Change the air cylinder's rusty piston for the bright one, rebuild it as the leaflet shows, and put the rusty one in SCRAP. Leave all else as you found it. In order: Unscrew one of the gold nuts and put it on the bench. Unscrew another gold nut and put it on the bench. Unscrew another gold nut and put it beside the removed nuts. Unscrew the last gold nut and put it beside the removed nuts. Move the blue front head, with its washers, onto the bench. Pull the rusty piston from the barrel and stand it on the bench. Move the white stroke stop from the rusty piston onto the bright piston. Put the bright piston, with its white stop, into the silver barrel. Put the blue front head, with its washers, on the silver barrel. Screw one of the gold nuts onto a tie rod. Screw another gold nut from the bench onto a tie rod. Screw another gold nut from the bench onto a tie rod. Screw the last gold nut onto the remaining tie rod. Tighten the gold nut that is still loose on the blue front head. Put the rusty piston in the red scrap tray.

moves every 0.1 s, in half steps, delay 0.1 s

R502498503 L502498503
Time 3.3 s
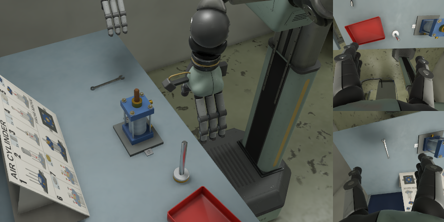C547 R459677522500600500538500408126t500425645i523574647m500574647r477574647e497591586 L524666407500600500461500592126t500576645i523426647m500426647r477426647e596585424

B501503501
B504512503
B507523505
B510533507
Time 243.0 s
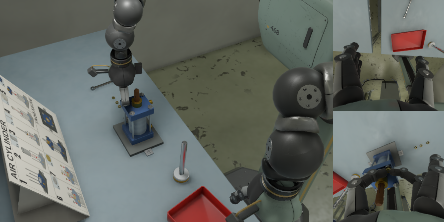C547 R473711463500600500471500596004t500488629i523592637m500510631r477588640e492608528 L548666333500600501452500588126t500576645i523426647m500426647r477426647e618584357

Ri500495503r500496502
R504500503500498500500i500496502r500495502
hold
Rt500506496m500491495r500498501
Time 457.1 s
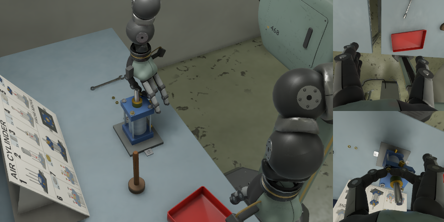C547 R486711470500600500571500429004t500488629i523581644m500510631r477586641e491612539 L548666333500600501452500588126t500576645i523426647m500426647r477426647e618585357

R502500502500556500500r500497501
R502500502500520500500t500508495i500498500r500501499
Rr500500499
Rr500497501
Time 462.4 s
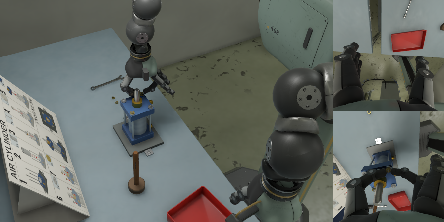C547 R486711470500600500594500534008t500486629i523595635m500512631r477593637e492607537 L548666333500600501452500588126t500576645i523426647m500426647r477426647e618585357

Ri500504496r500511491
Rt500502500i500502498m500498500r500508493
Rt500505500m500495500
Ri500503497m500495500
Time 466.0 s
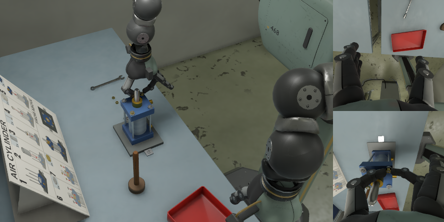C547 R486712470499600500585500553008t500486629i523593637m500512631r477595636e492607537 L548666333500600501452500588126t500576645i523426647m500426647r477426647e618585357

Rt500503500i500510493m500496500r500508493
Rt500505500m500495500
Rm500500499
Rt500501499m500497498
Rt500502497i500498502m500493496r500502499
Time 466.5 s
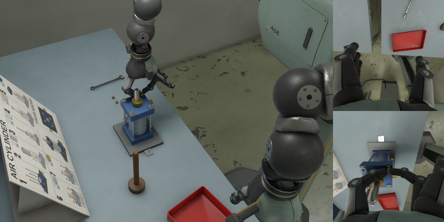C547 R486711470499600500585501552005t500488630i523601630m500512632r477599632e493607537 L548666333500600501452500588126t500576645i523426647m500426647r477426647e618585357

R504500503i500495504r500499500
R502498502500524500500i500494505r500498502e499502496
R502498500500568500500t500504498i500494505r500495504
R502498500498600500500i500494505m500493496r500494505e496514501
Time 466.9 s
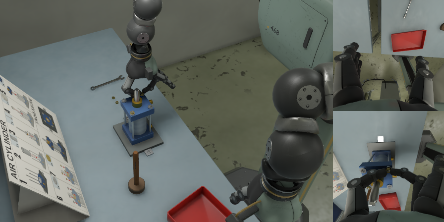C547 R486711470500600500589500546005t500488629i523598633m500511631r477599632e492607537 L548666333500600501452500588126t500576645i523426647m500426647r477426647e618585357

R502500502498608500500t500505497i500494504m500492496
R502500502500610498500m500491495r500496503
R502500502500610498500t500506497i500497502m500490495r500497502e494516499
R502500502500610500500t500507496i500494503m500489494r500497502
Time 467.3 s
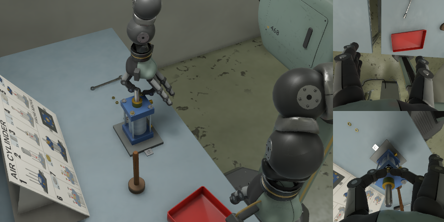C547 R486711470500600500595500469005t500488629i523591638m500511631r477593637e491611538 L548666333500600501452500588126t500576645i523426647m500426647r477426647e618585357

R502498502500610500500i500494504r500496502
R502500502500582498500i500494504m500488493r500495503
R502500502500540500500t500508495i500494503r500495503
Ri500496502r500494504
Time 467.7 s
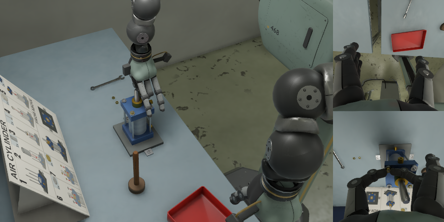C547 R486711470500600500548500412005t500488629i523585642m500511631r477588640e490614539 L548666333500600501452500588126t500576645i523426647m500426647r477426647e618584357

hold
Ri500497501
Rt500504498i500498501m500493497r500500499
R502500502498498500500t500500501i500501500m500499500r500502498e503492496
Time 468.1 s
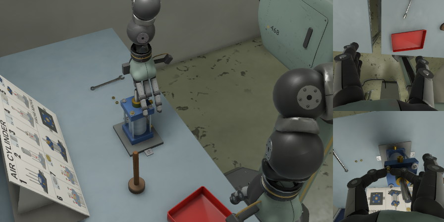C547 R486711470499600500543500410005t500488629i523581644m500511631r477583644e490614539 L548666333500600501452500588126t500576645i523426647m500426647r477426647e618584357

R502500502498472500500t500499500m500501500e503492495
R502500502500432500500
R502500502500406500500t500498500r500501500
R500498500500398500500t500499500m500501500e502488490
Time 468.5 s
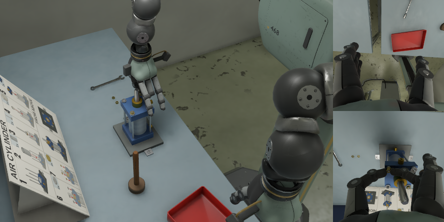C547 R486712470500600500564500423006t500487629i523582644m500511631r477584642e491613539 L548666333500600501452500588126t500576645i523426647m500426647r477426647e618585357

R502498502500398502500i500506496r500506497
R502498502500398502500i500511493r500511493e506480493
R502498502500396500500i500511493
R502498502500398500500i500508495
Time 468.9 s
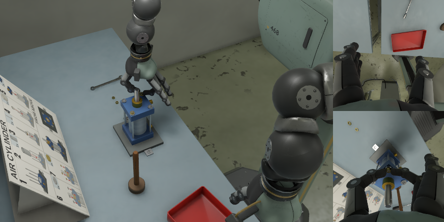C547 R486712470500600500600500491008t500486629i523587641m500512631r477591639e492609538 L548666333500600501452500588126t500576645i523426647m500426647r477426647e618585357

R502498500500420502500i500507495r500504497
R502500502500462500500i500507495r500504496
R502500502500492500500i500506495r500504496
Ri500505496r500504496
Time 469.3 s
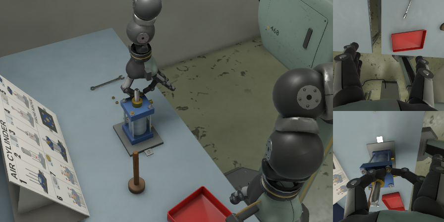C547 R486712470500600500589500545008t500486629i523597634m500512631r477597634e492607537 L548666333500600501452500588126t500576645i523426647m500426647r477426647e618585357

Ri500503497r500507494
Rt500504500i500502498m500496500r500506495
R502498502t500505500m500494500
Rt500505500r500502498
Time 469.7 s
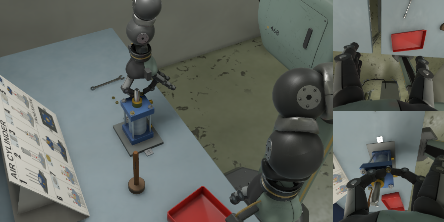C547 R486712470500600500589500545007t500487629i523600631m500512631r477600631e492607537 L548666333500600501452500588126t500576645i523426647m500426647r477426647e618585357

Rt500501499m500497498
Rt500502497i500501499m500494495r500499501
Ri500499500r500498502
R502500502500524500500t500504498i500499501m500493497r500498502
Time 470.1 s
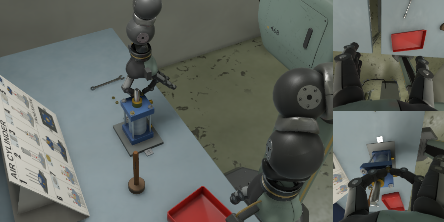C547 R486711470500600500589500545004t500488629i523599632m500510631r477600631e492607537 L548666333500600501452500588126t500576645i523426647m500426647r477426647e618585357

R502498502500566500500i500499500m500493497r500497502e498504502
R502498502500594500500t500505497i500499500m500492496r500497503
R502500502500604500500t500506497i500498501m500491495r500497503
R502500502498604500500t500506496i500493504r500494504e495516503
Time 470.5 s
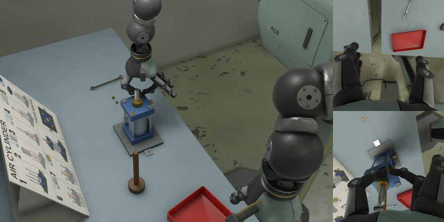C547 R486711470500600500600500503004t500488629i523595635m500510631r477597634e492609537 L548666333500600501452500588126t500576645i523426647m500426647r477426647e618585357

R502500502498604498500t500507496m500490494r500496503
R502500502500604498500i500493504m500489494
R502500502500604498500i500496503m500488493r500501499
R502500502500580500500t500508495i500496503m500487492r500501499e496512497
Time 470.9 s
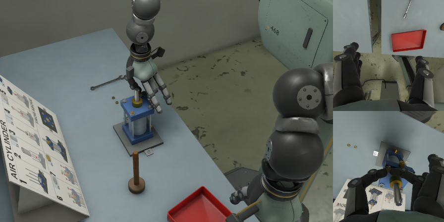C547 R486711470500600500572500431004t500488629i523589639m500510631r477590639e491612539 L548666333500600501452500588126t500576645i523426647m500426647r477426647e618585357

R502500502500540500500i500495503r500501500
Ri500493504r500501499
Ri500493503
Rr500499501
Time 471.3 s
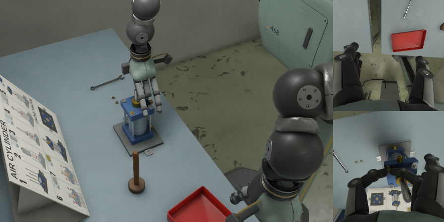C547 R486711470500600500542500409004t500488629i523583642m500510631r477588640e491614539 L548666333500600501452500588126t500576645i523426647m500426647r477426647e618585357

R502500502500498500500t500504497i500499500m500493496
R502500502500496500500t500500501i500504498m500499500r500499500
R502500502500472500500t500499500m500501500
R502500502500430502500r500501499
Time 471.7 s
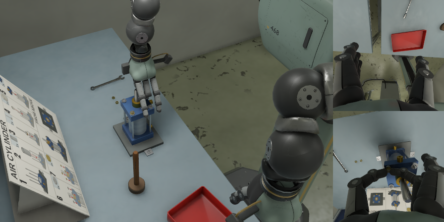C547 R486711470500600500543500410004t500488629i523580644m500510631r477588641e491614539 L548666333500600501452500588126t500576645i523426647m500426647r477426647e618585357

R502500502500402502500t500498500m500502500e504484493
R502498502500390500500t500498500r500501500
R502498502500390500500m500501500
R502498502498390502500e506484493
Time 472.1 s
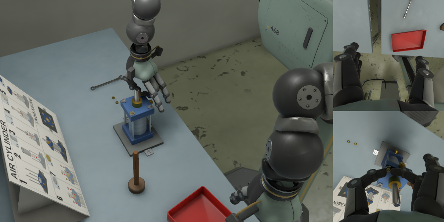C547 R486712470500600500589500455007t500487629i523582642m500512631r477589640e491611538 L548666333500600501452500588126t500576645i523426647m500426647r477426647e618585357

R502500502498392502500i500508496r500506496
R502498502500392500500i500514492r500510493
R502498500500416500500i500515490r500510492
R502498500500460500500i500511492r500508493
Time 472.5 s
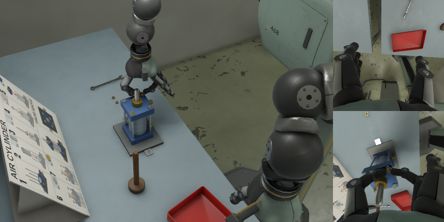C547 R486712470500600500593500536008t500486629i523590639m500512631r477594637e492608537 L548666333500600500452500588126t500576645i523426647m500426647r477426647e618585357

Ri500507494r500507494
Rr500507494
Ri500502498r500504496
Rt500504500m500496500r500502498
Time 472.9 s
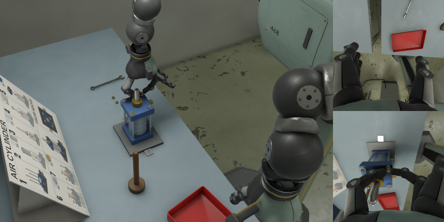C547 R486711470500600500585500552008t500486629i523601631m500512631r477601631e492607537 L548666333500600501452500588126t500576645i523426647m500426647r477426647e618585357

Rt500505500i500501499m500494500
Rt500505500
Rt500501499m500497498
Rt500504496i500497503m500492494r500497503
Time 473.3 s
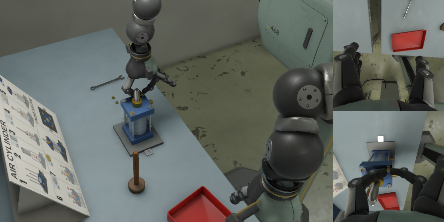C547 R486711470500600500586500552005t500488630i523602629m500511632r477602629e493607537 L548666333500600500452500588126t500576645i523426647m500426647r477426647e618585357

Rt500506495i500494505m500488492r500494505
R502500502500520500500t500508494i500494505m500487491r500494505e500496498
R502500502500556500500i500494505m500487492r500494505
R502500502500580500500i500494505r500494505
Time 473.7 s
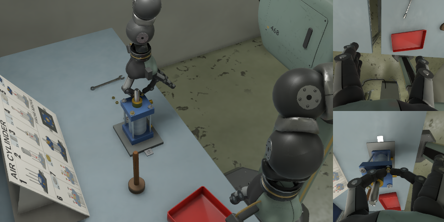C547 R486711470500600500589500546005t500488629i523597633m500510631r477598633e493607537 L548666333500600501452500588126t500576645i523426647m500426647r477426647e618585357

R502500502500588500500i500493505r500494505
R502500502500586500500i500493505r500494504e496512501
R502500502500588500500
R502500502500588500500i500495503r500497502
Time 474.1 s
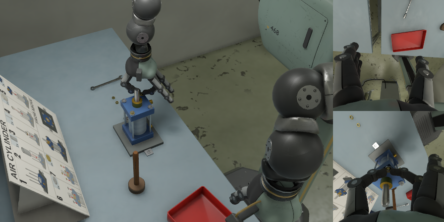C547 R486711470500600500599500485005t500488629i523590639m500511631r477591639e492610538 L548666333500600501452500588126t500576645i523426647m500426647r477426647e618585357

R502500502500588500500i500497502r500496503
R502500502500586500500e496512499
R502500502500588498500i500498501r500499501
R502500502500568498500i500499500r500502499
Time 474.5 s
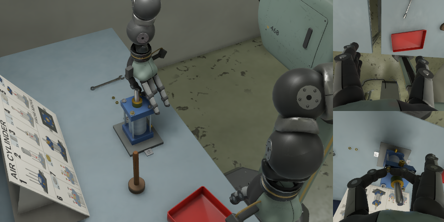C547 R486711470500600500568500426005t500488629i523586642m500511631r477587641e491613539 L548666333500600501452500588126t500576645i523426647m500426647r477426647e618585357

R502500502500532500500
Ri500498501
Ri500496502
hold
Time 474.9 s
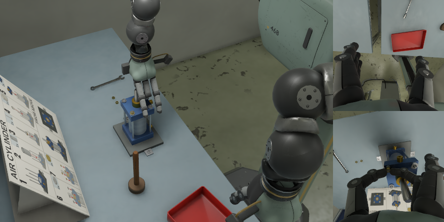C547 R486711470500600500542500409005t500488629i523585642m500510631r477588640e490614539 L548666333500600501452500588126t500576645i523426647m500426647r477426647e618585357

R502500502500498500500t500504497i500499500m500493496
R501500504500496500500t500500501i500503499m500499500
R501500504500474500500t500499500m500501500
R501500504500438502500i500502499e503488496
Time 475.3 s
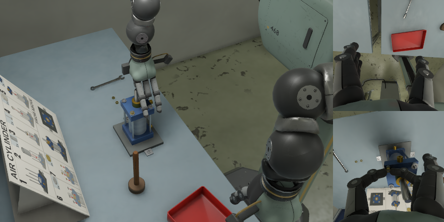C547 R486711470500600500543500410005t500488629i523583643m500511631r477589640e490614539 L548666333500600501452500588126t500576645i523426647m500426647r477426647e618585357

R502500502498412502500t500498500m500501500
R502498502500404500500m500501500
R502498502500404500500m500501500e504484491
R502498502500404502500i500504497r500503498
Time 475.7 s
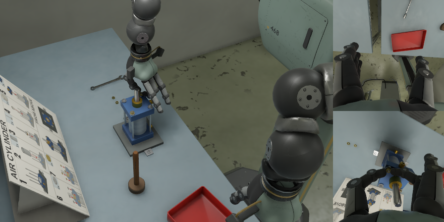C547 R486712470500600500586500449008t500486629i523584642m500512631r477589640e491612539 L548666333500600501452500588126t500576645i523426647m500426647r477426647e618585357

R502498500500404502500
R502500500500404500500i500508495r500505496e504484493
R502498502500426500500i500510493r500506496
R502498502500466500500i500511492r500508494
